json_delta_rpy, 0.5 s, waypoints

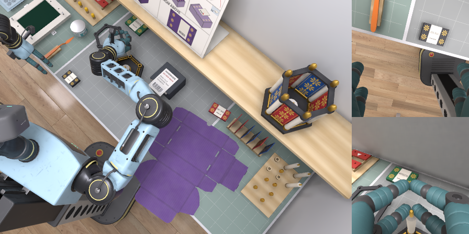R 604 72 180, 84 19 -50, 22 -98 0, 0, tips 19 -9 130, 19 7 129, -19 9 131, -19 -7 131. L 326 323 189, 0 0 -100, 0 -100 0, 112, tips 19 66 131, 19 -66 131, -19 -66 131, -19 66 131. Base. Camera 162 -431 1154, 24 14 -96, 50 -87 0

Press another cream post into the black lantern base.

{"right": {"position": {"x": 1.7, "y": 1.0, "z": -14.0}, "rotation": {"roll": -0.1, "pitch": 0.3, "yaw": -0.2}, "thumb": {"thumb_x": 0.0, "thumb_y": 0.1, "thumb_z": -0.1}, "index": {"index_x": 0.0, "index_y": -1.2, "index_z": -0.1}, "middle": {"middle_x": 0.0, "middle_y": -4.7, "middle_z": -2.2}, "ring": {"ring_x": 0.0, "ring_y": 4.0, "ring_z": -3.0}}, "left": {"position": {"x": 0.0, "y": -0.6, "z": 0.2}}, "base": {"forward": 0.2, "left": -0.2, "turn_left": 0.0}}
